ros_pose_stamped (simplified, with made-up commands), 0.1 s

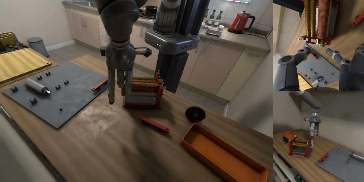R 527 273 173, -22 -33 -92, 50 77 -39, 50, tips 0 -38 176, 30 123 159, 0 35 178, -30 124 157. Base. Camera 745 682 480, -45 -62 -65, -84 54 7
pose: {position: {x: 0.5270, y: 0.2732, z: 0.1727}, orientation: {x: -0.279, y: -0.939, z: 0.192, w: 0.059}}
gripper: {position: 0.0497}
thumb: {thumb_x: 0.0000, thumb_y: -0.0376, thumb_z: 0.1757}
index: {index_x: 0.0303, index_y: 0.1228, index_z: 0.1587}
middle: {middle_x: 0.0000, middle_y: 0.0354, middle_z: 0.1782}
ring: {ring_x: -0.0303, ring_y: 0.1243, ring_z: 0.1570}
base: {forward: 0.0000, left: 0.0000, turn_left: 0.000}

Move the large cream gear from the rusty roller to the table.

pose: {position: {x: 0.5258, y: 0.2715, z: 0.1675}, orientation: {x: -0.280, y: -0.939, z: 0.192, w: 0.058}}
gripper: {position: 0.0495}
thumb: {thumb_x: 0.0000, thumb_y: -0.0373, thumb_z: 0.1760}
index: {index_x: 0.0303, index_y: 0.1254, index_z: 0.1562}
middle: {middle_x: 0.0000, middle_y: 0.0354, middle_z: 0.1784}
ring: {ring_x: -0.0303, ring_y: 0.1240, ring_z: 0.1572}
